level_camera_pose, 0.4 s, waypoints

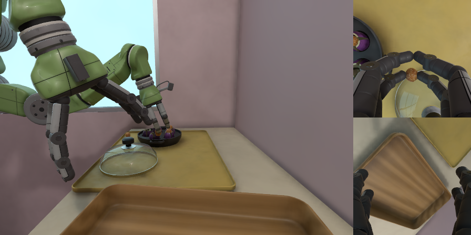R -117 95 296, 31 93 20, 68 -37 63, 126, tips 18 -74 147, 18 74 147, -18 74 147, -18 -74 147. L -54 160 642, 32 94 6, 20 0 -98, 0, tips 18 9 144, 18 -6 143, -18 -17 146, -18 16 146. Base. Camera 272, 0 20 98, 100 2 0
R471524324531593520568463563126t500500500i500500500m500500500r500500500 L487540411532594506520500402000t500500500i500500500m500500500r500500500 B500500500

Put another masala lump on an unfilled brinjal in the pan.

L480540434532594509528500404000t500499500i500501500m500514495r500486495
